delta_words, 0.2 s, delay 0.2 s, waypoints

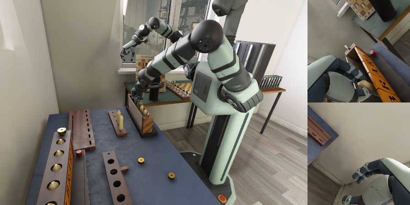R -149 172 1012, 1 100 0, -97 0 -24, 33, tips 13 16 105, 20 62 106, 6 62 105, -8 33 56. L -43 349 751, 4 100 5, 46 2 -89, 12, tips 12 -26 105, 17 -51 106, 4 -51 105, -8 -34 55. Base. Camera 463, 4 41 91, 99 -10 0

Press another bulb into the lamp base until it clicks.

R right 0 ccw 1 close 1t500500500i500500500m500500500r500500500 L down 8 near 2 close 12t503473489i501514495m501511495r500500498 B500500500
